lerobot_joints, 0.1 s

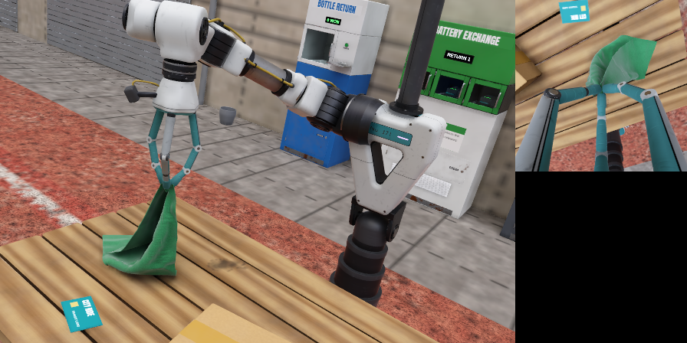R joints 124 38 -107 68 -71 98 -6, 646 -216 219, 0 1 -100, -82 -57 0, 2, tips 0 -6 200, 6 5 200, -7 5 200. Torso joints 258. Base. Camera 1228 371 589, -78 -52 -36, -60 78 17
{"j1.pos": 123.8, "j2.pos": 37.5, "j3.pos": -106.9, "j4.pos": 67.7, "j5.pos": -70.6, "j6.pos": 97.7, "j7.pos": -6.3, "grip.pos": 1, "thumb_x.pos": 0.0, "thumb_y.pos": -5.6, "thumb_z.pos": 200.4, "index_x.pos": 6.3, "index_y.pos": 4.6, "index_z.pos": 200.0, "middle_x.pos": -6.8, "middle_y.pos": 5.0, "middle_z.pos": 200.2, "t1.pos": 258.1, "forward.pos": 0.0, "left.pos": 0.0, "turn_left.pos": 0.0}

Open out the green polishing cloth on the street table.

{"j1.pos": 128.6, "j2.pos": 39.8, "j3.pos": -105.9, "j4.pos": 64.9, "j5.pos": -70.3, "j6.pos": 104.7, "j7.pos": -10.4, "grip.pos": 8, "thumb_x.pos": 0.0, "thumb_y.pos": 11.6, "thumb_z.pos": 193.7, "index_x.pos": -12.8, "index_y.pos": -7.6, "index_z.pos": 191.2, "middle_x.pos": 12.5, "middle_y.pos": -7.2, "middle_z.pos": 191.4, "t1.pos": 258.1, "forward.pos": -0.1, "left.pos": -0.1, "turn_left.pos": 0.0}
